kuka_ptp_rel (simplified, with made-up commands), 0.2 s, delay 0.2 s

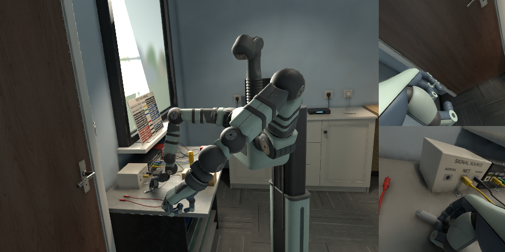R joints 101 27 10 97 29 41 64, 517 -393 -1, 48 14 -87, 26 -96 -1, 0, tips 15 30 90, 16 44 91, 5 37 53, -8 35 48. L joints 169 34 -23 107 -7 -26 -39, 477 382 306, -3 -17 -99, -99 16 0, 13, tips 14 -21 91, 14 -58 92, 6 -37 62, -8 -34 56. Torso joints 734. Base. Camera 577 1074 739, -20 -95 -25, -97 23 -8

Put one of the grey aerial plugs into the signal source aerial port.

R: PTP_REL {A1 0.89, A2 0.41, A3 2.50, A4 0.17, A5 6.00, A6 -2.27, A7 4.48}
R: GRIP(0.1)
R: SET_thumb({thumb_x 0.0, thumb_y 1.0, thumb_z 0.0})
L: PTP_REL {A1 -0.05, A2 0.00, A3 0.03, A4 -0.04, A5 0.00, A6 -0.01, A7 0.02}
L: GRIP(14.1)
